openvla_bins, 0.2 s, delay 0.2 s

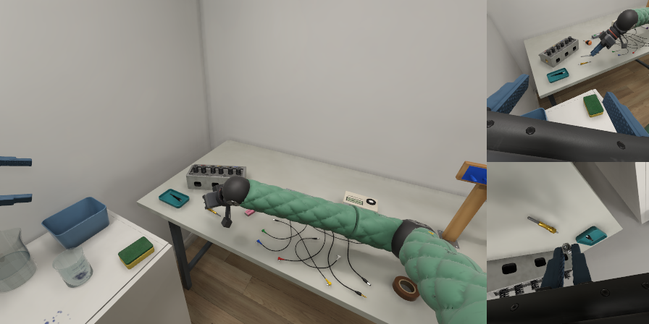R -122 155 805, -50 33 80, -83 9 -55, 12. L -536 42 531, 69 3 72, 51 69 -52, 110. Camera 636, 0 -86 -51

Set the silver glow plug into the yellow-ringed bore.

128 114 132 113 140 149 0 128 128 128 128 128 128 255
